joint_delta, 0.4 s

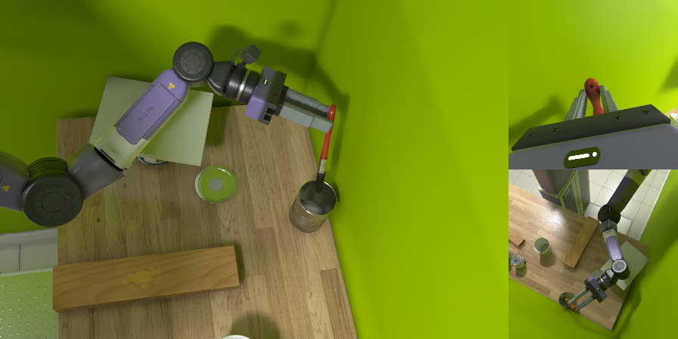R joints 109 56 -52 78 -29 -69 42, 286 -826 323, -46 -88 -10, -84 39 36, 30. Torso joints 529. Camera -161 -523 1115, 41 -17 -90, -16 -98 12

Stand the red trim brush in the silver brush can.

R458506541431435446667470
